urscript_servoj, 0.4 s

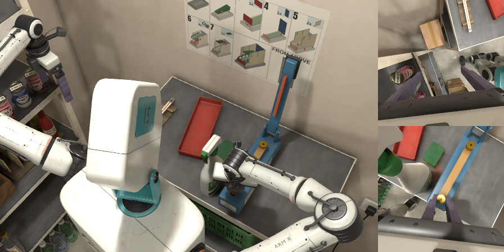R joints 117 27 -114 125 91 -61 65, 384 -55 107, 21 13 -97, 50 -86 0, 27. L joints 43 132 -40 99 121 -95 -18, 206 589 272, 0 0 -100, 0 -100 0, 128. Torso joints 397. Camera -146 -395 1253, 43 43 -79, 67 -74 -4
servoj([2.0472, 0.4791, -1.9922, 2.1768, 1.5839, -1.0684, 1.1368]) # right
rq_move(202) # right
servoj([0.7443, 2.3010, -0.7044, 1.7316, 2.1076, -1.6515, -0.3129]) # left
rq_move(0) # left
set_torso([0.397])

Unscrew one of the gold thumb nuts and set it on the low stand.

servoj([1.9522, 0.5958, -1.9390, 2.0949, 1.7327, -1.0441, 0.1831]) # right
rq_move(222) # right
servoj([0.7444, 2.3000, -0.7054, 1.7323, 2.1068, -1.6503, -0.3122]) # left
